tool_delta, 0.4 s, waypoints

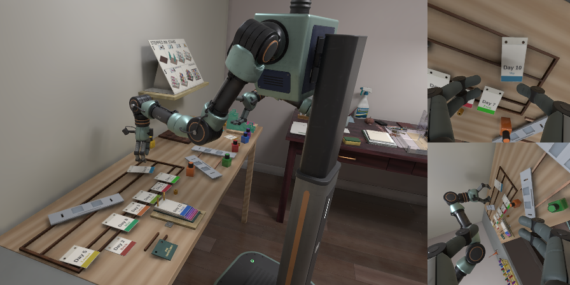R 95 365 1209, -76 50 -42, 48 86 15, 67, tips 0 -43 142, 12 41 143, -12 41 143. L -270 527 1057, 1 100 0, 4 0 100, 57, tips 0 37 135, 12 -36 136, -12 -36 136. Base. Camera 615, 2 39 92, 100 -5 0

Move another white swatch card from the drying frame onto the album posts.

R500500500499500501499t500500500i500500499m500500500 L524535545499501496499t500500500i500500500m500500499 B500500500
